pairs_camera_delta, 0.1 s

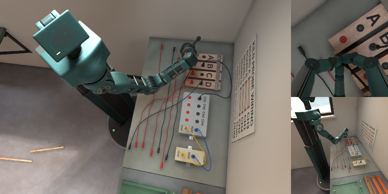R 287 -269 1280, 32 -2 95, 32 94 -9, 2, tips 0 -3 149, 11 6 150, -10 6 150. Base. Camera 1247, -14 -33 -93

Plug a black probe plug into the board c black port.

position x=+18 y=+24 z=-21 rotation rx=-14.3 ry=+1.3 rz=-2.1 grip=+18 thumb thumb_x=+0 thumb_y=+1 thumb_z=+0 index index_x=-33 index_y=-19 index_z=-30 middle middle_x=+34 middle_y=-20 middle_z=-32 | base forward=+0 left=+0 turn_left=+0.0
